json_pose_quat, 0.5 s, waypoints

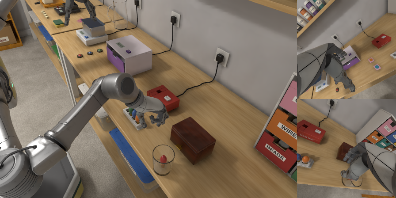R 524 -577 153, 0 -1 -100, 96 -28 0, 35, tips 14 26 134, 26 77 135, 7 77 135, -11 43 71. L 483 -67 370, 0 0 -100, -100 0 0, 104, tips 9 10 133, 25 -112 135, 7 -113 135, -11 -113 131. Camera 198 -1029 753, 43 62 -66, 83 -55 2
{"right": {"position": [0.524, -0.577, 0.153], "rotation": [0.004, 0.801, 0.599, -0.003], "gripper": 0.035, "thumb": [0.014, 0.026, 0.134], "index": [0.026, 0.077, 0.135], "middle": [0.007, 0.077, 0.135], "ring": [-0.011, 0.043, 0.071]}, "left": {"position": [0.483, -0.067, 0.370], "rotation": [0.000, -0.707, 0.707, 0.002], "gripper": 0.104, "thumb": [0.009, 0.010, 0.133], "index": [0.025, -0.112, 0.135], "middle": [0.007, -0.113, 0.135], "ring": [-0.011, -0.113, 0.131]}}

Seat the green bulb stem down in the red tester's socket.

{"right": {"position": [0.550, -0.401, 0.136], "rotation": [-0.001, 0.722, 0.692, -0.001], "thumb": [0.015, 0.025, 0.134], "index": [0.026, 0.076, 0.135], "middle": [0.007, 0.076, 0.135], "ring": [-0.011, 0.044, 0.070]}, "left": {"rotation": [0.000, -0.707, 0.707, 0.001]}}
